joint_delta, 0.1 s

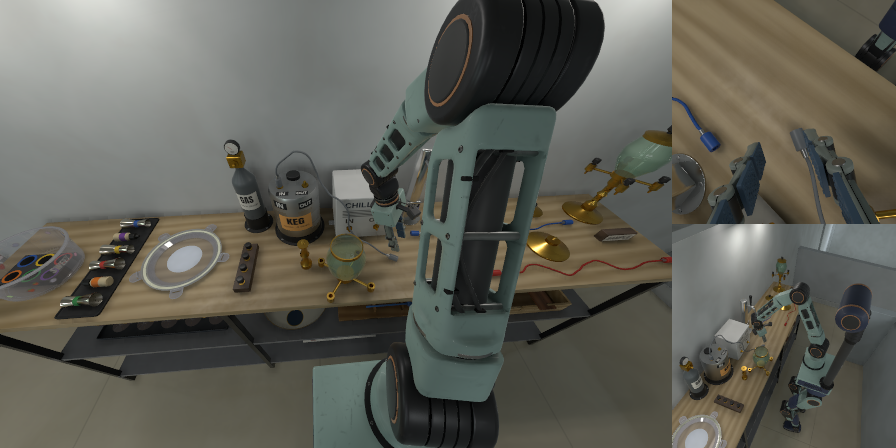R joints 9 25 9 118 -35 45 152, 443 -110 115, -3 -34 -94, -81 56 -18, 45. Torso joints 399. Base. Head -5 47. Camera -1 128 685, 68 -6 -73, -9 -100 0

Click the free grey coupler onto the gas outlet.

R507508490512513457533499
